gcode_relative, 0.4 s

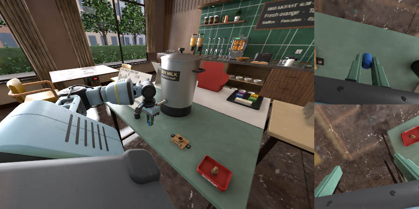R 448 -113 355, 0 0 -100, 0 100 0, 110. L 387 511 69, 1 1 -100, -23 97 1, 20. Camera 184 78 475, 43 74 -51, 86 -50 0

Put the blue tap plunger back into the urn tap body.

T2 G91 G1 X3.5 Y3.5 Z88.7 A0.0 B0.0 C0.0 S7.9
